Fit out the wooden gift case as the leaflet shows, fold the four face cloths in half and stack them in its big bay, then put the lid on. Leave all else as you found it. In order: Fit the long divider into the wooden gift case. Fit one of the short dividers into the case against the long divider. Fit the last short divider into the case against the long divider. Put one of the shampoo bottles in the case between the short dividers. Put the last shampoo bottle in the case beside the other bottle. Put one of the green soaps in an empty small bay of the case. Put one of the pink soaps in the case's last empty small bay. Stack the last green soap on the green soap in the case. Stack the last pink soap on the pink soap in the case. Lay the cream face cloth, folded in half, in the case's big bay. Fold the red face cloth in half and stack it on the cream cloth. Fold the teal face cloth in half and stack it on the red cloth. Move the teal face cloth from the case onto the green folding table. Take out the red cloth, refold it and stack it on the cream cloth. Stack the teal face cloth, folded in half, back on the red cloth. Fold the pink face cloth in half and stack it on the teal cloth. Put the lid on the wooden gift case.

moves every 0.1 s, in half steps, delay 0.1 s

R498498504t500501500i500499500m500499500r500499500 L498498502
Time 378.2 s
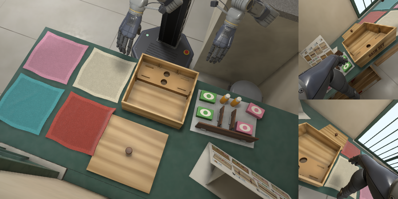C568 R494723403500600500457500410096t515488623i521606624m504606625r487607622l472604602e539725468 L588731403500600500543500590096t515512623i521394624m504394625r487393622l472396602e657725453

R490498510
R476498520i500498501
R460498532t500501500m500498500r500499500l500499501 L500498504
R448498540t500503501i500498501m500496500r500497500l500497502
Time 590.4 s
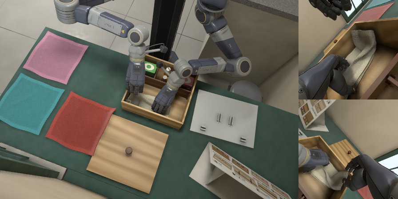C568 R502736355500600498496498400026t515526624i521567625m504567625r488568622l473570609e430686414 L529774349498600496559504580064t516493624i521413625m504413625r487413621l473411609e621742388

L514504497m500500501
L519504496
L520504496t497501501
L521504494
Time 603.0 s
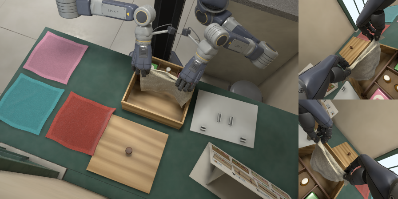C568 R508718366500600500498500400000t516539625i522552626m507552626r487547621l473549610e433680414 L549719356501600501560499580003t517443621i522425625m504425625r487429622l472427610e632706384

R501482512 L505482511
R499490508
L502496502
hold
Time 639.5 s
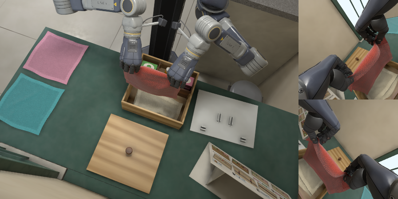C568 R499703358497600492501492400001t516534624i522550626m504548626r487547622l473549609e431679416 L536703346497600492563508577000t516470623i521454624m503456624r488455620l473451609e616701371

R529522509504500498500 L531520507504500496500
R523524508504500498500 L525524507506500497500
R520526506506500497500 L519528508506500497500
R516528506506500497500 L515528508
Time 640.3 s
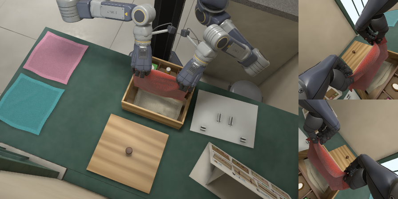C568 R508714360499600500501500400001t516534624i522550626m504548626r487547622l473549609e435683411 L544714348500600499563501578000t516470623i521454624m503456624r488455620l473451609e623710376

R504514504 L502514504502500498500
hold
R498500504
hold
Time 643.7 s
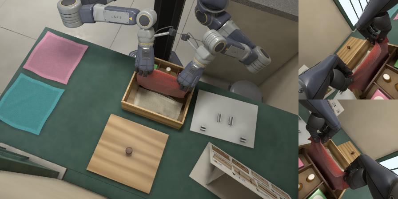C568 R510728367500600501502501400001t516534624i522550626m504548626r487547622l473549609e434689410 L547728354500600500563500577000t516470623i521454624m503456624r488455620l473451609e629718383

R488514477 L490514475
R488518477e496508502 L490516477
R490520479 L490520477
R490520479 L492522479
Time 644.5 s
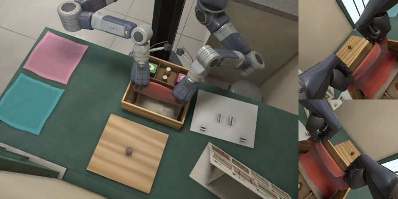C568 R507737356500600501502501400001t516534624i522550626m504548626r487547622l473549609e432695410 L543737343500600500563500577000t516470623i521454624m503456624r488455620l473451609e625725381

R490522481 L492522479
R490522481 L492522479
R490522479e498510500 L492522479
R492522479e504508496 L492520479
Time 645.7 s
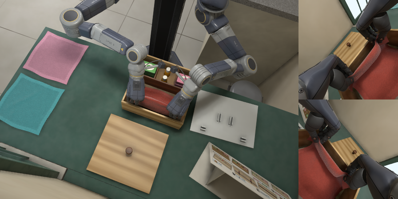C568 R503753347500600500502500400001t516534624i522550626m504548626r487547622l473549609e432704410 L540753334500600500563500577000t516470623i521454624m503456624r488455620l473451609e622734384

R506526521500502500500 L506526521
R504526520e498508502 L506526521e510516519
R504528520 L506526519e510514519
R504528519 L506528517e508516519
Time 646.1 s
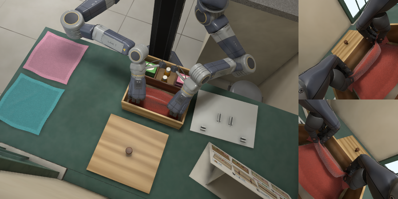C568 R505759351500600500501500400001t516534624i522550626m504548626r487547622l473549609e432706410 L541759338500600500563500577000t516470623i521454624m503456624r488455620l473451609e625738388

R504528517 L505530515
R503528514 L505528515
R502526516 L504526517
R504524519 L506522519
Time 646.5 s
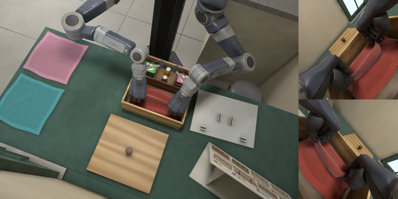C568 R506765354500600501501501400001t516534624i522550626m504548626r487547622l473549609e432710410 L542765341500600500563500577000t516470623i521454624m503456624r488455620l473451609e626742393

R506520521 L506518519
R506514521 L506514519
R504510519 L506510517
R503508514 L505508515
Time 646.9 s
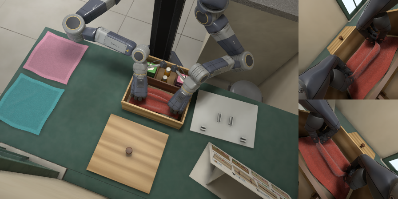C568 R507769357500600500501500400001t516534624i522550626m504548626r487547622l473549609e432712411 L544769344500600500563500577000t516470623i521454624m503456624r488455620l473451609e627745397

hold
hold
hold
R497504506496498502500e498498502 L501504506498500502500
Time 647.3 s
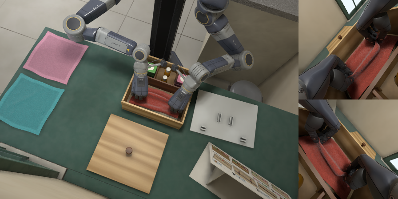C568 R507770359500600501501501400001t516534624i522550626m504548626r487547622l473549609e432713411 L544770345500600500563500577000t516470623i521454624m503456624r488455620l473451609e627745398

R499508508492498503500t504534484e500498500 L503506510494500501500t503466485i497519490
R501506510492500501500t503527489i498484492m501494495r500503500l499503500 L503506512492500501500t502472490i498512494m502503497r500496501l499497500
R501504512494500501500t501515497i499498499m500502498r500507500l499506500 L503504512494500501500t500484497i500497500m501494500r500496500l499493500
R501502512496500502500t500496501i500512501m500514500r500516500l499519501 L503502512496500502500t499501501i500482502m500485501r499479503l499482500
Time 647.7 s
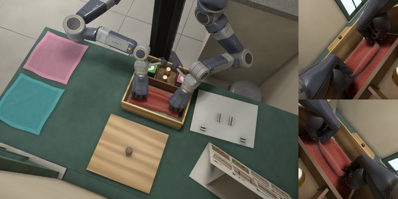C568 R508771360499600495502495400002t515535623i519553626m504551626r487550622l472551609e432713411 L545771347499600495563505578001t517468624i522451625m504452625r488452620l472448609e628748403

R501502512496500502500t500501501i502505499m500508499r500508500l500508500 L503502512496500502500t498495501i499490501m500489501r499491501l500494500
R503502508496500502500t500491500i501514498m501514499r500512500l501510500 L501504508496500502500t498506500i499483499m500484500r499485501l500492500
R502502504496500502500t500497500i501507498m500506499r500502500l501501499 L500502504496500502500t499502500i499492499m501489500r500498500l501498500
R502502502496500502500t500488500i500514498m500514500r500510500l500509500 L498500502496500502500t499512500i499484498m501482500r500490500l501491500
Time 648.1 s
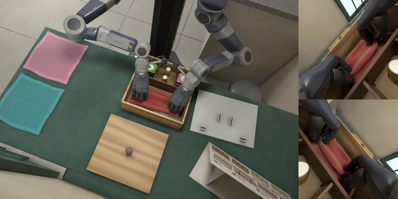C568 R508772361497600492501492400018t515531624i522564624m504564624r487563622l472564609e432713411 L545771348498600492563508578017t515468624i521435625m504437624r487437622l472437609e629750406

R500500500496500502500t500492500i500509499m500509500r500505500l500506500 L498500500t500508500i499491499m500489500r500496500l500494500
Rt500483500i499517499m500517500r500512500l500512500 L498500500498502502500t500517500i499484499m500483500r500490500l500488500
R498500500i500507501m500511500r500506500l500507500 L498500500i500490500m500490500l500493500
Rt500480499i500508501m501517499r500512500l500512500 Lt500520499i500484499m500484499r500488500l500489500
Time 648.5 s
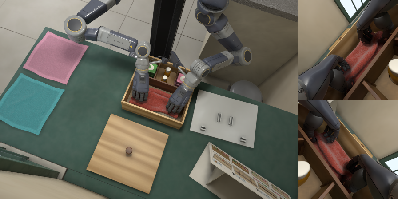C568 R508772361496599490502490400046t515518624i521579623m504579624r487573622l472575609e433714410 L545772348496599490563510577047t515482624i520420624m504419624r487428622l473425610e629750407

R498500500t500474498i500511502m500518499r500517500l500517499 L500500500t500526497i500479498m500479497r500482500l500483499
Rt500473497i500512501m500511501r500517500l500516498 Lt500526496i500478498m500478497r500482500l500483498
Rt500479497i500511501m499503502 Lt500509500i501484499m500492501
Rt500496500i500507500 L498498502t500495502i501493500m500505503l500497499
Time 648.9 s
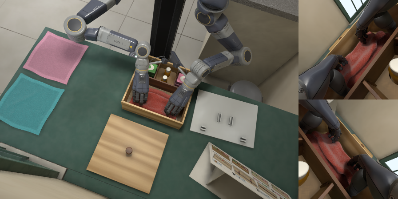C568 R508772360496599490502490400088t515490621i521591625m504594625r487591622l472592608e433714411 L545772347496599490563510577096t515508621i520397622m504398622r487409622l473407608e629750407

Rt500507503i500501500m500499501r501499500l501500500 Lt500488503i501511503m500507503r500504500l500503501
Rt500519504i500493500m500498500r501495500l500498501 Lt501482502i500521503m500507501
Rt500526502i499487500m500495499 Lt500498501i500510503m499501501r500501500l499500500
Rt501531500i499484500m500493499 Lt500490500i500509501m500505500r500501500l500502500
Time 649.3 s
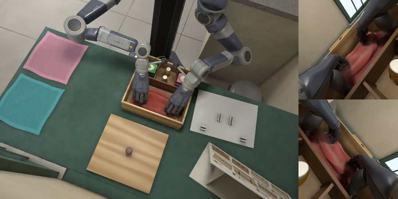C568 R508772360496599490502490400069t515505625i521587626m504591625r488588622l473590609e433714411 L545772347496599490563510577069t515493625i521411625m504406625r487412622l473410609e629750407

Rt501521499m500493500r500497500l500497500 Lt501484499i500509500m500508500r500503500l500503501
R500496502t500511498i500490499m500491500r500490500l500490500 L500498502t501487499i500508500m500507500
R500494502i500490499m500488500r500485500l500485500 L500494502i500505500m500506500r500506500l500505500
R500486502t499500499r500486500l500487500 L500486502502500498500t500498500i500505500m500507500r500509500l500509500
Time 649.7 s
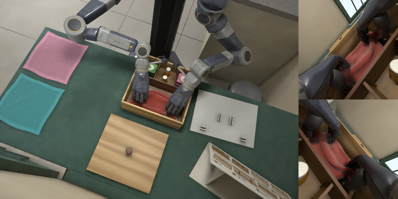C568 R508771360496599490502490400036t516526623i520573625m504581625r488578622l473579610e433713411 L545771347496599490563510577051t516481624i521418626m504413625r487415622l473413610e629750407

R500478500502500498500t500498500m500493500r500491500l500492500 L498478500t499500500
R498466500504500498500m500496500r500494500l500495500e496478500 L498466498504500498500t499501500m500505500r500506500l499506500
R496460500506500499500t500498501r500496500l500496500e496474500 L498460500504500498500t499508500i501496500m499500500r500495500l500495500
R498466500i501500500r500497500e498482500 L498466500504500498500t500516500i501487500m500491500r500486500l500489499
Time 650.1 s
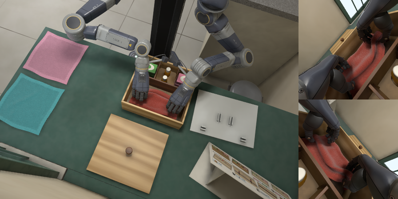C568 R508765360497600493502493400032t515524624i520568625m504573625r488568622l472570610e432710410 L545765347498600493563507577048t515483624i521421626m504419625r487422622l472420610e629746401

R498478500504500498500t500489501i501512501m500507501r500511500l500513500e496490502 L498476500504500498500t500516500i500487500m500489500r500485500l501488499
R498488500t500482500i501520500m500516500r500520500l500519500e500494500 Lm500492500
Rt500480500i500521500m500518500r500519500l500519499e500498500 L498496502t500504500
Rr500514499l501510498 Ll499498499
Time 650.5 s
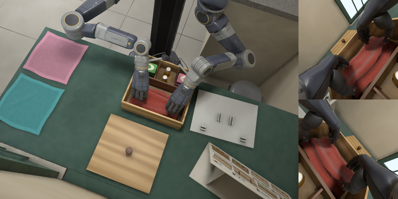C568 R507762360498600495502495400064t515508624i521586625m504587625r488584622l472588610e432708410 L545762347498600495563505577074t515498624i521408626m504409625r487408622l473408608e628743398

Rt500494500r500508499l500506498 L500498502
hold
R500500502t500506500i500494500m500496500r500495500l499497500 Lt500496500i500503500m500504500r500503500l500507501
R500502500t500513500i500487500m500488500r500488500l500489501 L498500500t500489500i500511500m500512500r500511500l500510502
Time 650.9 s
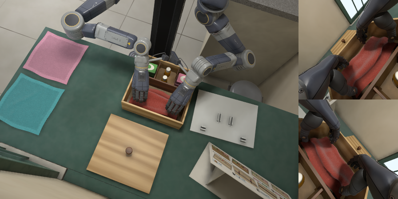C568 R508762360498600495502495400073t515503624i521590625m504591625r488591621l472591609e432708410 L545762347498600495563505577073t515497625i521409626m504409625r487408622l472408608e628743398

R500504498i500487500m500488500r500488500l500488500 L498502498t500489500i500511500m500512500r500511500l500513501
R498506496t500511500i500487500m500488500r500488500l500493499 L496504496t500489500i500511500m500512500r500511500l500514500
R497506494t500510500i500488500m500488500r500488500l500492499 L497508494t500490500i500512500m500512500r500512500l500512500
R497508494t500509500i500488500m500488500r500488500l500488500 L497510494t500491500i500512500m500512500r500512500l500513500
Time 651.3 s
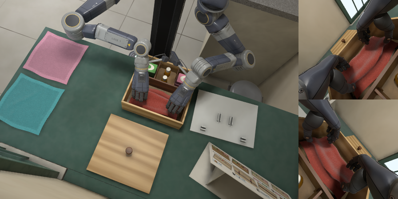C568 R507763358498600495502495400042t515517625i521573625m504576625r488574622l473577609e432709410 L544763345498600495563505577045t515484625i521423626m504425625r487422622l472426609e628744397

R497510494t500509500i500490500m500488500r500489500l500488500 L497510494t500490500i500513500m500512500r500513500l500506500
R496510496t500510500i500496500m500495500r500495500l500495500 L496508496t500490500i500506500m500505500r500506500l500505500
R496508496t500504500i500497500m500495500r500497500l500497500 L496508496t500494500i500503500r500506500
R496506496t500504500m500498500l500499500 L496506498t501492498i500506499m500504499
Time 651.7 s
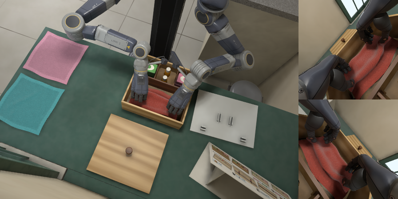C568 R507765357498600495502495400022t515528625i521564625m504565625r488565622l472567609e432710411 L544765344498600495563505577023t515473625i521434626m504434626r487434622l472434609e627745397

R498506498t500502499i500498500r500494500l500494500 L498506498t500497500i500503500m500502500
R498506500t500509498i500495499m500497499r500493500l500494500 L498504498t500493498i500505499m500502499r500505500l500505500
R498504500t500502500i500499500m500499500r500496500l500497500 L498502500t501485496i500507498m500503499r500505500l500506500
R498502500t500505499i500498499m500498499r500498500l500498500 L498502502t500501500i500499500m500500501r500499500l500499500
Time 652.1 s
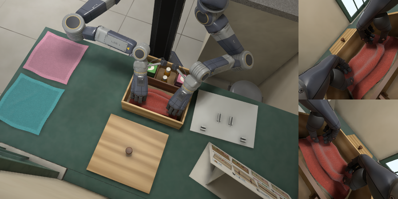C568 R506767356498600495502495400013t515533623i521561625m504562625r488559622l472561609e432711411 L543767343498600495563505577010t516464623i521441625m504438625r487440622l472438609e627745397

R498504502t500497501i500503501m500501500r500505500l500505500e500498500 L500504502m500499501
R500504504e500500500 L500504502
R500502502 L500504502
R500502502 L500504502
